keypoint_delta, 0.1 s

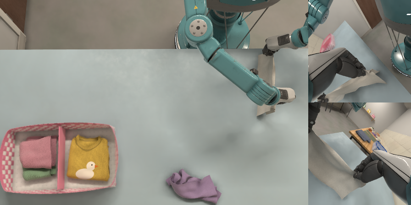R 458 1135 283, 11 99 0, 99 -11 4, 0, tips 16 37 124, 22 48 125, 5 45 125. L 452 1136 480, 10 99 1, 99 -10 4, 0, tips 14 -38 126, 22 -48 125, 4 -48 125. Base. Camera 2042, 0 97 23, 100 0 0

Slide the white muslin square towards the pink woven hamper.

R494487500508501501508499501t504531486i496479489m500491495 L494487500507498500507499500t504464483i496521489m501510494 B500500500
